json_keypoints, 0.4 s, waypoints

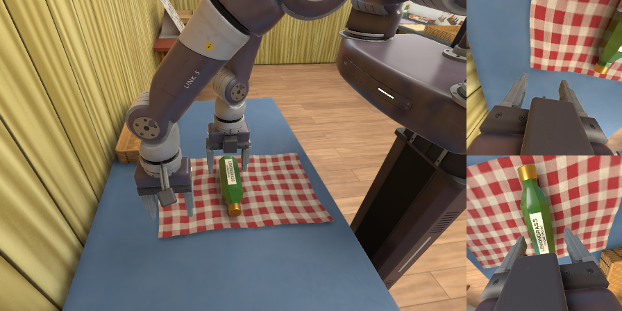R 437 -26 73, 1 0 -100, 100 0 1, 78. L 569 122 92, 0 0 -100, -100 0 0, 65. Base. Camera 491 468 509, -11 -77 -63, -99 12 3
{"right": {"points": [435.4, -26.1, 193.0, 387.8, -25.7, 72.4, 486.1, -25.5, 73.7]}, "left": {"points": [569.3, 122.6, 212.0, 526.7, 122.3, 91.9, 612.2, 122.5, 92.1]}, "base": [0.0, 0.0, 0.000]}

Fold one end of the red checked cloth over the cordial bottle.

{"right": {"points": [500.1, -82.1, 205.1, 457.6, -81.5, 84.9, 544.2, -81.5, 85.4]}, "left": {"points": [581.7, 112.9, 184.4, 539.9, 112.5, 64.1, 625.3, 112.7, 64.7]}, "base": [-0.1, 0.1, 0.000]}
